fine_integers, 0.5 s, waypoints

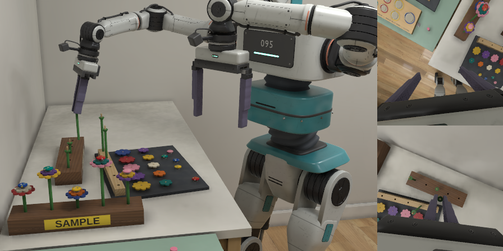R 567 -444 187, 25 -5 -97, -23 -97 -1, 17. L 460 138 281, 0 0 -100, 17 -99 0, 128. Camera 1198 937 602, -60 -74 -30, -78 62 1
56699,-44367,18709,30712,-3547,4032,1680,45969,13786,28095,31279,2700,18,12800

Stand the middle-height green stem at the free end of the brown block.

54496,-54203,17870,30666,-3570,4059,989,45976,13753,28123,31282,2709,15,12800
